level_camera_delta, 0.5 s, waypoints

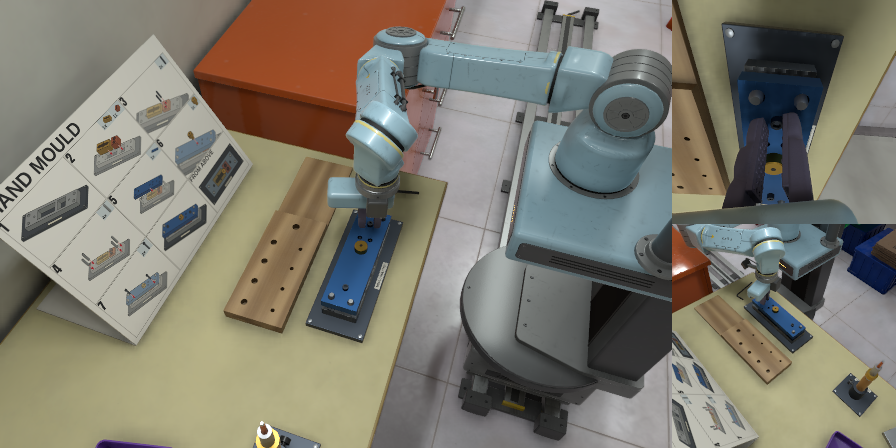R 61 715 571, -1 100 0, 100 1 -2, 14. Camera 1520, 0 79 62, 100 1 0

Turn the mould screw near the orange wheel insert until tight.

R498501499499553500486
